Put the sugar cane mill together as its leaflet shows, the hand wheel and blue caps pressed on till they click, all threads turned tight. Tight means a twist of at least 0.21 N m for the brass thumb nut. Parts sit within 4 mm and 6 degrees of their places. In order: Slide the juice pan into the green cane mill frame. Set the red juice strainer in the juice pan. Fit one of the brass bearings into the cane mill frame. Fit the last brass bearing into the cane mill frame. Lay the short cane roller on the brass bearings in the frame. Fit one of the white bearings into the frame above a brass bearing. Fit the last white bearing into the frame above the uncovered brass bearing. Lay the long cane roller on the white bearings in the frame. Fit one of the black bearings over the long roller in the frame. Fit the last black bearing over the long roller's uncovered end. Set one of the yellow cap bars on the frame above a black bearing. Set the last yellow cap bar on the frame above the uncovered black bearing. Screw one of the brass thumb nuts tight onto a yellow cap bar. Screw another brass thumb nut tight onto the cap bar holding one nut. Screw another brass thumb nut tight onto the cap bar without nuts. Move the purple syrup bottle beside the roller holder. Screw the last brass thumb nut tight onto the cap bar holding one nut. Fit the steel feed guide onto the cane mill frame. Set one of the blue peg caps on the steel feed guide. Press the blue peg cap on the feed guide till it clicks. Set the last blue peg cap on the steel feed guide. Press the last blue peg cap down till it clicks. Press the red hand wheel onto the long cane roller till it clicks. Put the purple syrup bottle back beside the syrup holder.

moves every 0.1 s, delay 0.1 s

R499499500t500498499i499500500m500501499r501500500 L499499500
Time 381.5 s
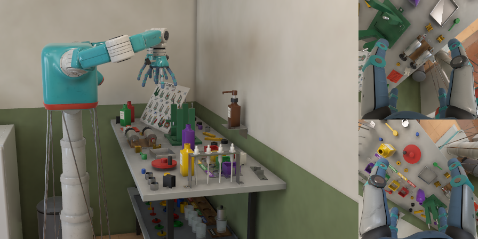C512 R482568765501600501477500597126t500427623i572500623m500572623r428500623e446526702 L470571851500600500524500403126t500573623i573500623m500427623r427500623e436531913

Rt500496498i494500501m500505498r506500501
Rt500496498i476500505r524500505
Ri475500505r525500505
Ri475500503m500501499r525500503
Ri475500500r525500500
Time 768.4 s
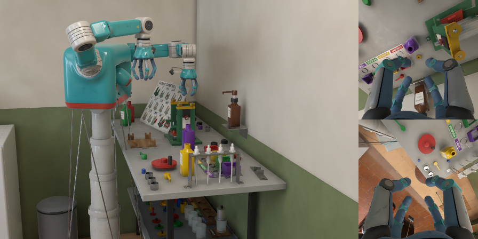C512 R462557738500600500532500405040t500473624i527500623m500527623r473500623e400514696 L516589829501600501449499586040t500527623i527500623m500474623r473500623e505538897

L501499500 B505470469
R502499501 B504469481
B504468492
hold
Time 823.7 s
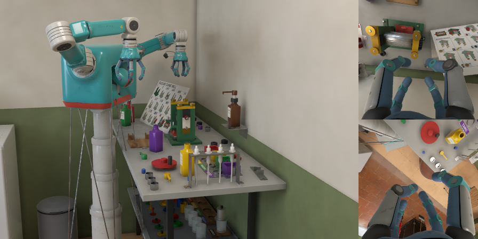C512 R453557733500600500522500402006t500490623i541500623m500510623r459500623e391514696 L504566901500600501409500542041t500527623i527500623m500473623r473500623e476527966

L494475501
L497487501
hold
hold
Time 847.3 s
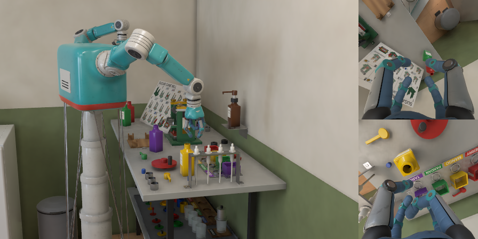C512 R521620728503599513582490557030t500478623i483500587m500522623r475500623e467522700 L419557939500600500406500466041t500527623i527500623m500473623r473500623e356525966

R491545469499493505500
R490551475499493505500
R491549478499493505500
R492538483499494504500e523521511
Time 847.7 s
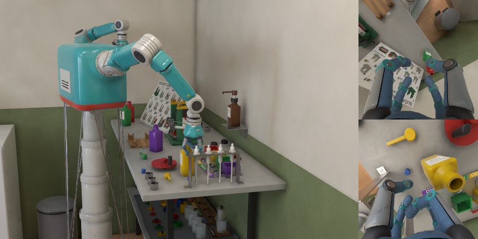C512 R517639714494599511576497564030t500478623i483500587m500522623r475500623e477531704 L420557939500600500406500466041t500527623i527500623m500473623r473500623e356525966

R495524489500496502500
R498511495
hold
hold
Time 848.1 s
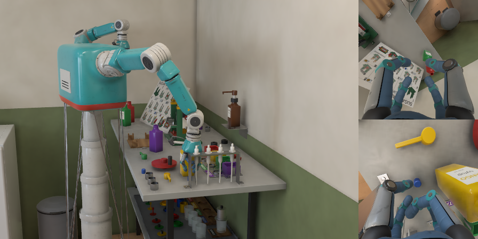C512 R516649711491599510573500568030t500478623i483500587m500522623r475500623e481535706 L419558939500600500406500466041t500527623i527500623m500473623r473500623e356525966

R499500498
hold
hold
hold
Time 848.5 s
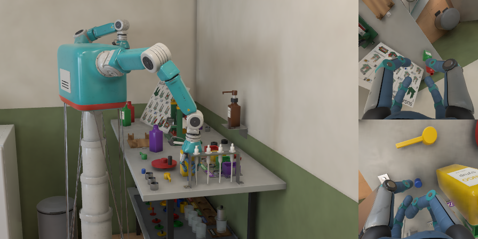C512 R516649711491599509573500568030t500478623i483500587m500522623r475500623e481535706 L419557939500600500406500466041t500527623i527500623m500473623r473500623e356525966

hold
hold
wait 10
R500503499
R500508500
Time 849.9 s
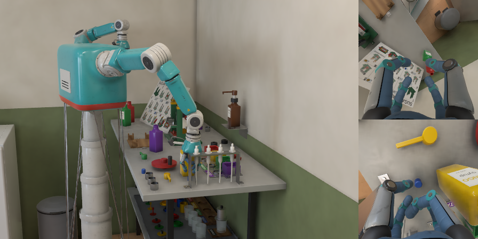C512 R516649711491599509573500568030t500478623i483500587m500522623r475500623e482535706 L419557939500600500406500466041t500527623i527500623m500473623r473500623e356525966

R501514500
R501517500
R500515501
R499511501
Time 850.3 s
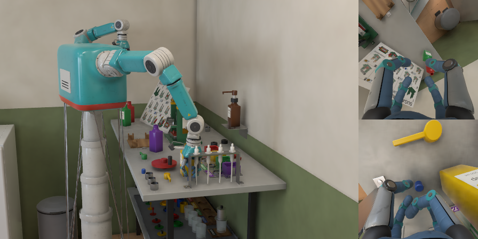C512 R516656711491599510573500568030t500478623i483500587m500522623r475500623e485541708 L420557938500600500406500466041t500527623i527500623m500473623r473500623e356525966

R499505501
hold
hold
hold
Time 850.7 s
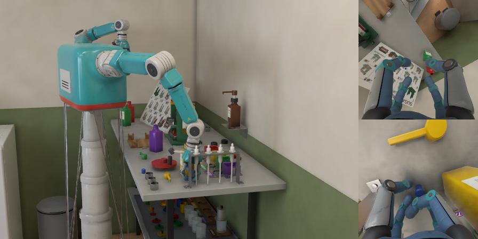C512 R516658711491599510573499568030t500478623i483500587m500522623r475500623e485542708 L419557939500600500406500466041t500527623i527500623m500473623r473500623e356525966

hold
Rt500504502m500496501
hold
Rt500505501
Rt500508499m500496501
Rm500496500
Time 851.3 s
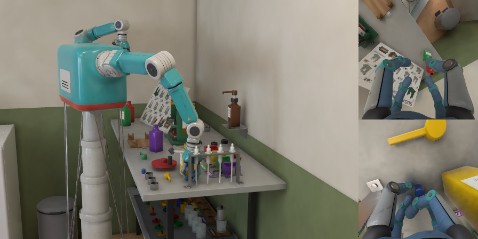C512 R516658711491599510573499568022t500483625i483500587m500518624r475500623e485542708 L419557939500600500406500466041t500527623i527500623m500473623r473500623e356525966

R500499499m500496500
Rm500494499
Rt500502499m500494498
Rt500502498
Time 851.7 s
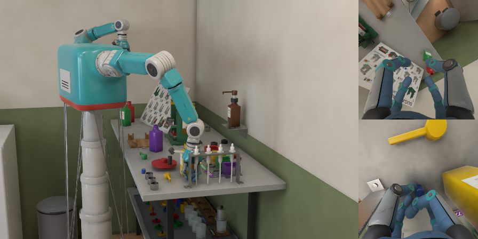C512 R516658711491599511573499568014t500487624i483500587m500515625r475500623e485542708 L419557939500600500406500466041t500527623i527500623m500473623r473500623e356525966

Rt500503497
hold
Rt500505497
R499498500
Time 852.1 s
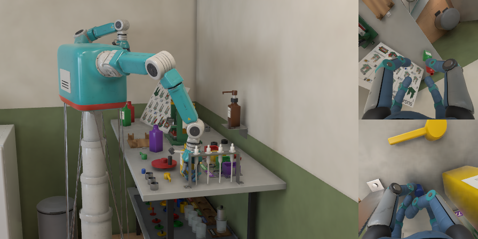C512 R516658711491599510573499568013t500487623i483500587m500514624r475500623e485542708 L420557939500600500406500466041t500527623i527500623m500473623r473500623e356525966

R500495500
R500491500
R499486500
R499482500
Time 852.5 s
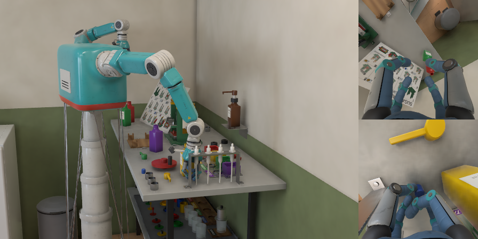C512 R516656711491599511573499568013t500488622i483500587m500515625r475500623e484540708 L420557939500600500406500466041t500527623i527500623m500473623r473500623e356525966

R500484500
R500489500
R500493499
hold
